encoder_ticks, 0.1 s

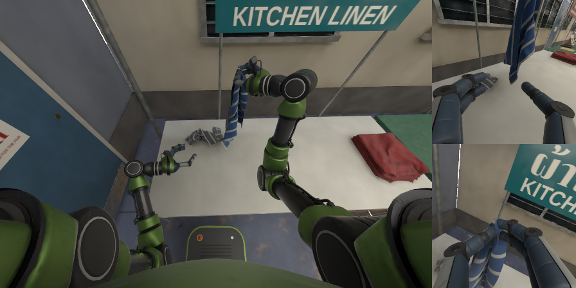R joints 0 34 130 50 -102 61, 652 -108 1389, 96 25 -14, 28 -86 43, 0, tips 0 -18 142, 12 -4 143, -12 -4 143. L joints 22 -11 120 84 -105 26, 482 139 1070, 75 -62 -24, -64 -77 0, 59, tips 0 39 146, 12 -38 146, -12 -38 146. Torso joints 683. Base. Head 0 55. Camera 106 0 1678, 57 0 -82, 0 -100 0
2053,2431,3523,2612,888,2741,0,0,-18,142,12,-4,143,-12,-4,143,2295,1919,3416,2998,854,2343,59,0,39,146,12,-38,146,-12,-38,146,683,0,0,2048,2048,2674

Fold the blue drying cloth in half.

2053,2431,3523,2612,888,2741,0,0,6,130,12,-22,132,-12,-22,132,2295,1919,3416,2998,854,2343,60,0,39,146,12,-38,146,-12,-38,147,683,0,0,2048,2048,2672
